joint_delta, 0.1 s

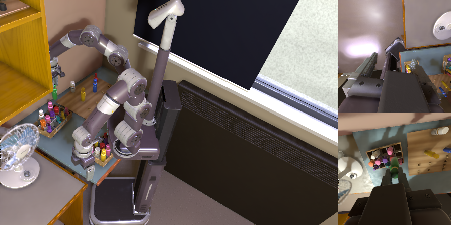R joints 14 23 26 85 -1 46 19, 471 -292 278, -1 -2 -100, -53 -85 2, 21. L joints 37 -10 16 131 0 42 -2, 252 332 355, 1 1 -100, 59 -81 0, 94. Torso joints 839. Base. Camera 191 1021 1426, -24 -69 -69, -97 12 21

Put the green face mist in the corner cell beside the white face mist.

R427562471427507537567494 L500501500500501500499500 B500500500
